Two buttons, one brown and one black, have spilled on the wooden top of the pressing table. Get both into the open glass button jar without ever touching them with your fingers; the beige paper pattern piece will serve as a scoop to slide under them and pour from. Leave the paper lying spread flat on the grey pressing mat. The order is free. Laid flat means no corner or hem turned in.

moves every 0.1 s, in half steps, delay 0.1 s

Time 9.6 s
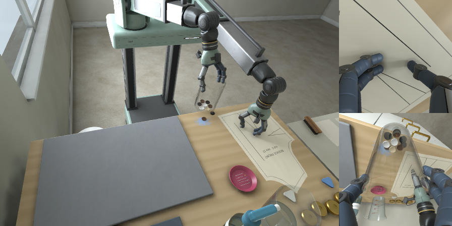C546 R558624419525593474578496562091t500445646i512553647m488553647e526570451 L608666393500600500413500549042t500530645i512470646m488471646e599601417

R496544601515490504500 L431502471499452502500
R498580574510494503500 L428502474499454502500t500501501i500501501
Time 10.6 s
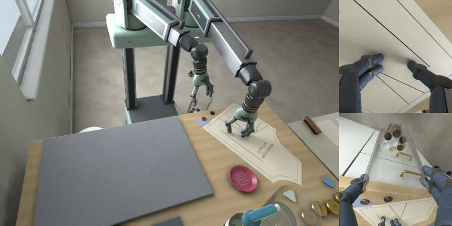C546 R559669439524596485574492566091t500445646i512553647m488553647e526604464 L592666387500600500401500515042t500530646i512471647m488470647e585601411

R503542487 Lm500502500
R502522488 Lm500503500
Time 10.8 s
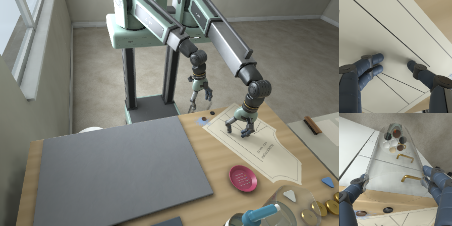C546 R559674438524596484574492566091t500445646i512553647m488553647e527608463 L592666387500600500401500515042t500530646i512471647m488470647e585601411

R501508493 Lt500501500
hold
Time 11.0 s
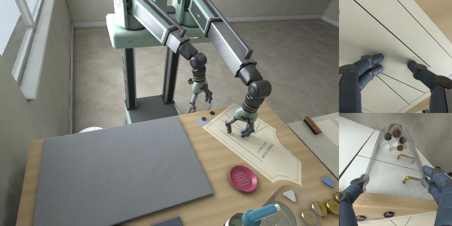C546 R560675437524596485574492566091t500445646i512553647m488553647e527609463 L592666387500600500401500515043t500530646i512471647m488470647e585601411

hold
hold
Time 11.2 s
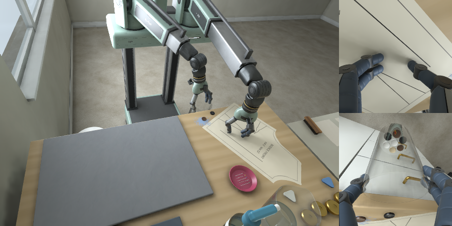C546 R560675437524596485575492566091t500445646i512553647m488553647e527609462 L592666387500600500401500515043t500531646i512471647m488471647e585601411

L487502513
L475502524
L467502533
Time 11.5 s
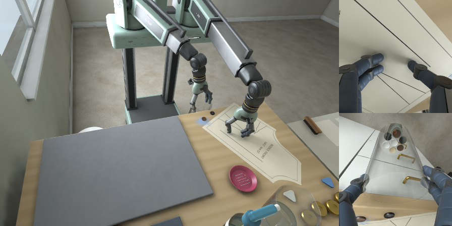C546 R560675437524596485575492566091t500445646i512553647m488553647e527609462 L592666387500600500401500515043t500531646i512471647m488471647e585601411

L467502533m500503500
L470502532
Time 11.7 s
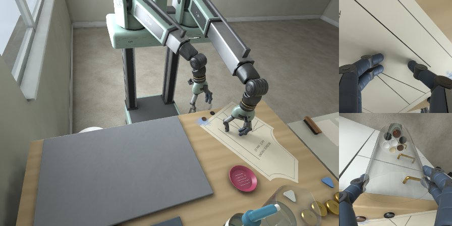C546 R560675437524596485575492566091t500445646i512553647m488553647e527609462 L590666390500600500401500515043t500531646i512471647m488471647e582601414

L472502531t500499500
L474502528
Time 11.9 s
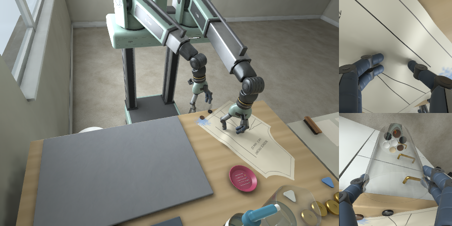C546 R560675437524596485574492566091t500445646i512553647m488553647e527609462 L587666393500600500401500515042t500531646i512471647m488472647e579601417

L475502524t500499499
hold
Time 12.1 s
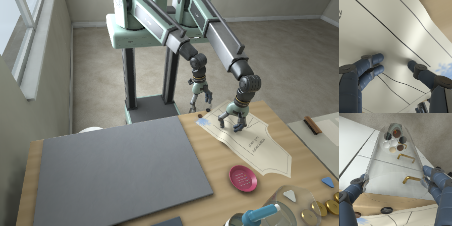C546 R560675437524596485574492566091t500445646i512553647m488553647e527609462 L585666395500600500401500515042t500530646i512471647m488472647e578601420

L489502509m500501500
hold
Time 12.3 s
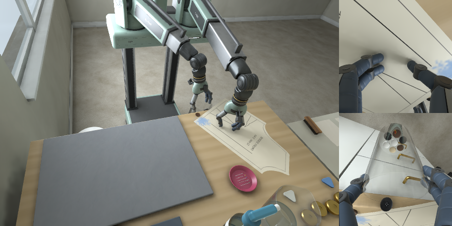C546 R560675437524596485574492566091t500445646i512553647m488553647e527609462 L583666396501600500401500515041t500530645i512471647m488472647e577601420

Lt500500501
Li500499500
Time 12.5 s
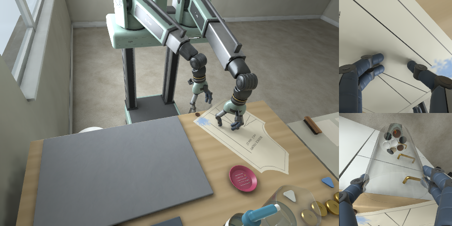C546 R560675437524596485574492566091t500445646i512553647m488553647e527609462 L583666396501600500401501515041t500530645i512471646m488472647e576601421

Lm500499500
R492496501
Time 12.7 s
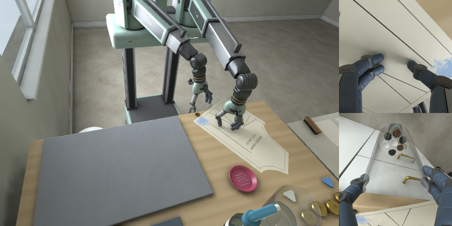C546 R560675437524596485574492566091t500445646i512553647m488553647e527609462 L583666396501600500401500515041t500530645i512471646m488472647e576601421

R477496502 L500502500t500501500
R454496498
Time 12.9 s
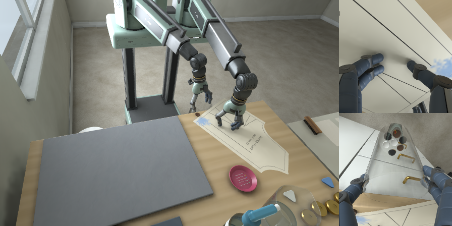C546 R559675437524596485574492566091t500445646i512553647m488553647e527609463 L583666396500600500401500515041t500529646i512471646m488472646e576601421

R427496491
R414496481 Lm500499500
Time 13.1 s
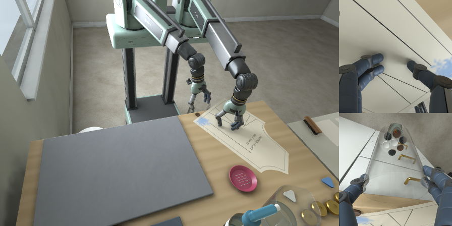C546 R557675437524596485574492566091t500445646i512553647m488553647e525609463 L583666396500600500401500515041t500529645i512471646m488472646e577601420

R419496472
R439496470 Lt500501500
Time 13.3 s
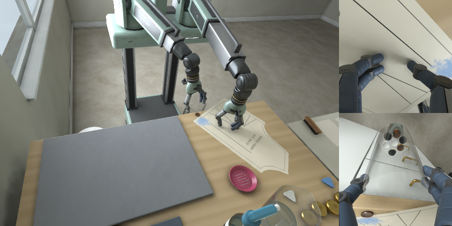C546 R550675436524596485574492566091t500445646i512553647m488553647e519609462 L583666396500600500401500515041t500530645i512471646m488472646e577601420

R464496475 Lt500502500m500498500
L496502505i500500501
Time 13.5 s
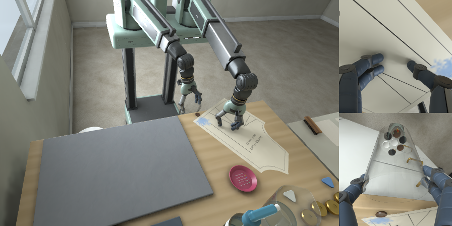C546 R543675432524596485574492566091t500445646i512553647m488553647e513609460 L583666396500600500401500515041t500530645i512471646m488472646e577601421

R494496492 L489502509m500498501
Rt500533497 L483502517
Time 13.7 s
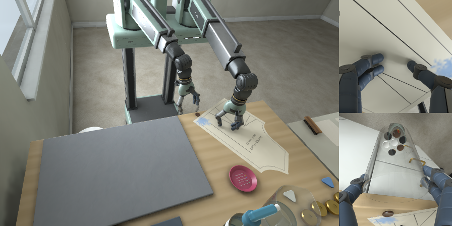C546 R542675431524596485574492566091t500445646i512553647m488553647e513609459 L583666396500600500401500515042t500530645i512471646m488471646e577601421

L477502525t500500501i500500501m500500501
L475502526t500499500m500501500
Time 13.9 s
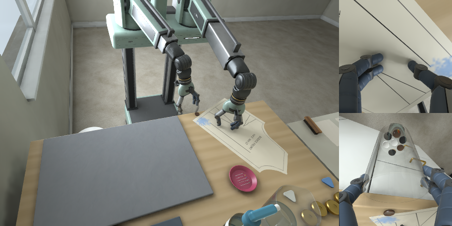C546 R542675431524596485574492566091t500445646i512553647m488553647e512609459 L582666397500600500401500515044t500531645i512470647m488470647e575601422

L475502526
L481502520i500501500
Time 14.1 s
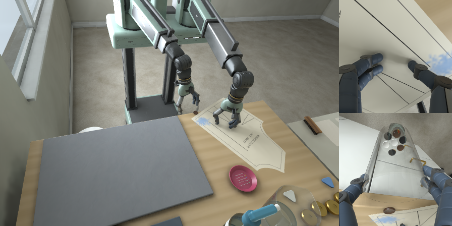C546 R542675431524596485574492566091t500445646i512553647m488553647e512609459 L580666400501600500401501515044t500531646i512470647m488470647e573601425

hold
Li500502500
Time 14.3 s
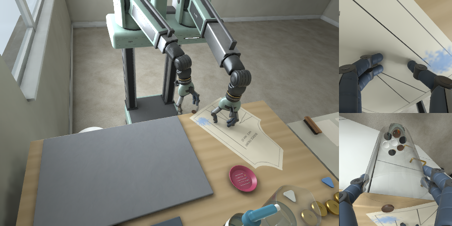C546 R542675431524596485574492566091t500445646i512553647m488553647e512609459 L578666402501600500401501515043t500530645i512470647m488470647e572601426

L496502502
hold
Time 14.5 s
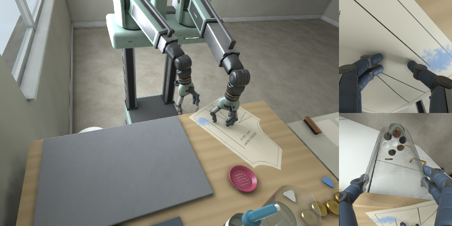C546 R542675431524596485574492566091t500445646i512553647m488553647e512609459 L578666402501600500401501515043t500530645i512470647m488470647e572601426

Li500502500
Lm500501500
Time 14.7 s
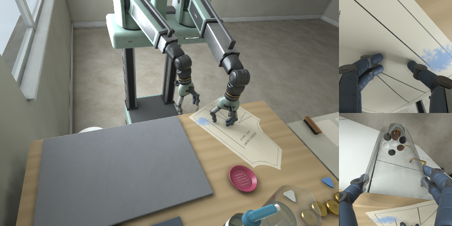C546 R542675431524596485574492566091t500445646i512553647m488553647e512609459 L578666402501600500401501515043t500530645i512470647m488470647e572601426

hold
R500498500
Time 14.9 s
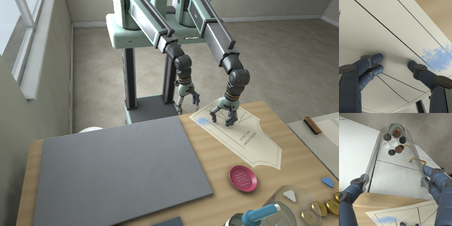C546 R542675431524596485574492566091t500445646i512553647m488553647e512609459 L578666402501600500401501515043t500530645i512470647m488471647e572601426

hold
hold
hold
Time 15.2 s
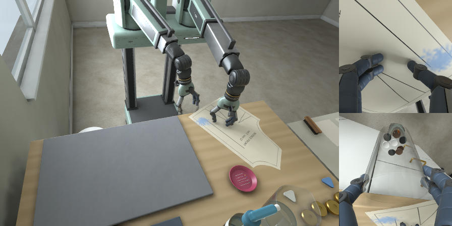C546 R542675431524596485574492566091t500445646i512553647m488553647e513609459 L578666402501600500401501515042t500530645i512471647m488471647e572601426

R498490506
R494480510503500500500 Li500502499
R492448509506500502500
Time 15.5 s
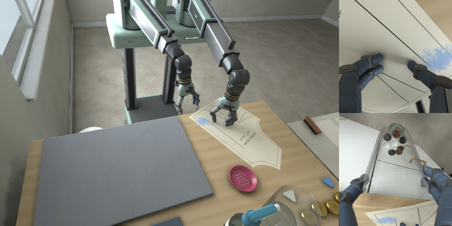C546 R542675431524596485575492566091t500445646i512553647m488553647e512608460 L578666402501600500401501515042t500530645i512471647m488471647e572601426

R489414504507500504500
R492378494506500502500 Li500500501m500501500
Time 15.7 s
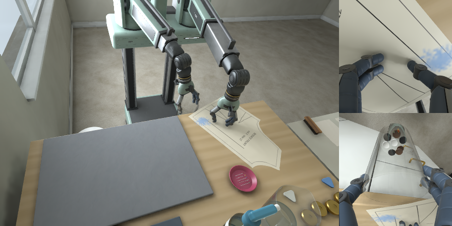C546 R541673432524596486575491566091t500445646i512553647m488553647e512607460 L578666402501600500401501515042t500530645i512472646m488471647e572601426

R494356485506500502500 Li500499501
R497342479
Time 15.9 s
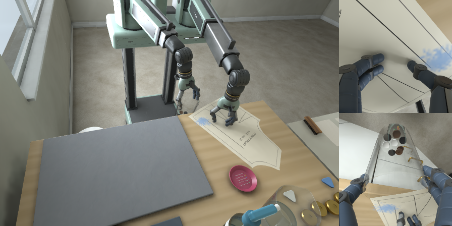C546 R540664432523597487575491566091t500445646i512553647m488553647e512600459 L578666402501600500401500515042t500530645i512472646m488471647e572601426

R498338477504500501500 L500502500499498502500
R498340475 L500502503499490502500i500498500
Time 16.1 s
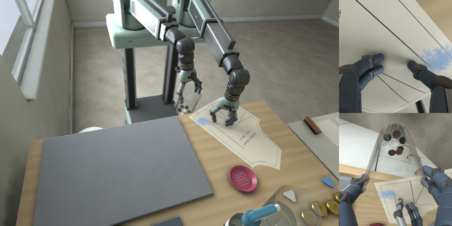C546 R540652430522597489575490566091t500445646i512553647m488553647e512590457 L578666402501600500401500515042t500530645i512472647m488471647e572601426

R499350467500502500500 L499502504499480502500
R495382444491508498500 L501502508500468500500
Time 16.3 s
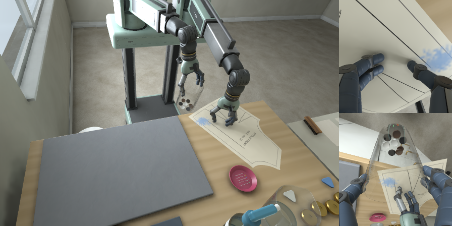C546 R540635428522597490575490566091t500445646i512553647m488553647e512575454 L578666402500600500401500512041t500530645i512472646m488471646e572601427

R492420415481514495500 L501502511500456500500
R492460384471518494500 L500502513502450501500
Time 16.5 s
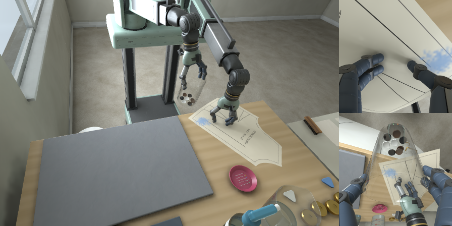C546 R540626423523596487576491564091t500445646i512553647m488553647e512569451 L578666403500600500400500503042t500530645i512471646m488471646e572601427

R498486365467520493500 L501502514500446503500
R515502354471516494500 L501502514499446502500
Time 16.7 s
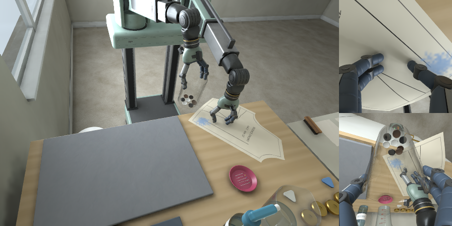C546 R539623416523595480578494562091t500445646i512553647m488553647e511568449 L578666404501600500400501493042t500530645i512471646m488471646e572601428

R532506352477510494500 L501502514500444500500
R551506352484504494500 L501502514500444500500
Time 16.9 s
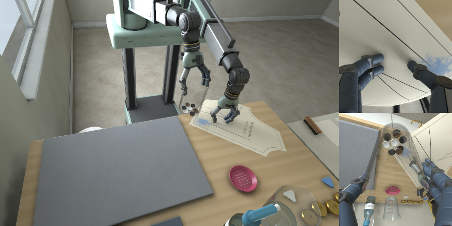C546 R540623401524592469582498557091t500445646i512553647m488553647e514570439 L578666405500600500403500474042t500530645i512471646m488472646e572601430

R564506358488502495500 L501502514502444501500
R579506371 L501502514500444500500i500498500
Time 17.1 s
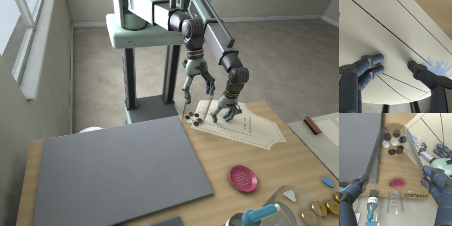C546 R543624392525591466582499557091t500445646i512553647m488553647e515571434 L578666406500600500407500463042t500530645i512471646m488472646e572601430

R595510386 L500502516500444500500i500498501m500499501
R608512402497500500500 L500502516499446502500
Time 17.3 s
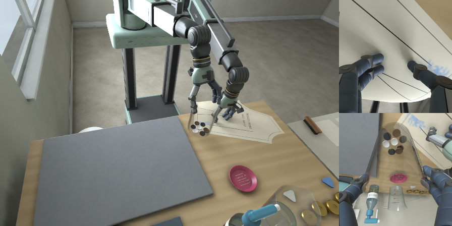C546 R549624381525590464583500556091t500445646i512553647m488553647e521571424 L578666407500600500414500449042t500530645i512471646m488472646e572600431

R613516415 L501502514499446502500
R601520428 L501502514499444502500
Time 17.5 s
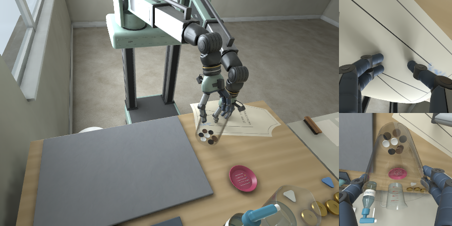C546 R560626370525590463583500556091t500445646i512553647m488553647e533573412 L578666408500600500425500434042t500530645i512471647m488472647e572600433

R586524444 L501502514500446500500
R556530461498500499500 L501502514502452501500
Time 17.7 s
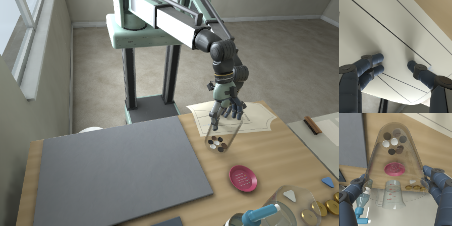C546 R566627365525590463583500556091t500445646i512553647m488553647e537574409 L578666409500600500433500426042t500530645i512471647m488472647e572600433

R534530479 L501502511502462501500
R515526492 L501502508499476502500m500498500
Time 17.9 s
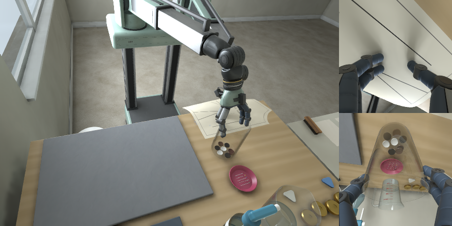C546 R572630361525589463583500556091t500445646i512553647m488553647e543576405 L578666410501600500444500417042t500530645i512471647m488472647e572600434

R504518498
R500510500
